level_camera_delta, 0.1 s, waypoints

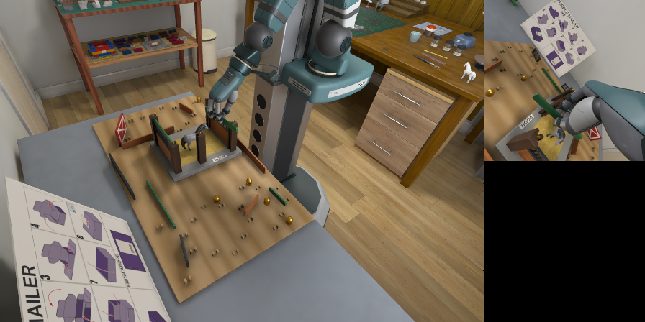R -33 485 665, -11 99 5, -72 -5 -69, 0, tips 15 38 124, 24 53 125, 6 54 125. Base. Camera 653, 4 70 71, 100 -6 0

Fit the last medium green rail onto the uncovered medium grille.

R500492504500500500499t502518493i497489496m499492496 B501500500
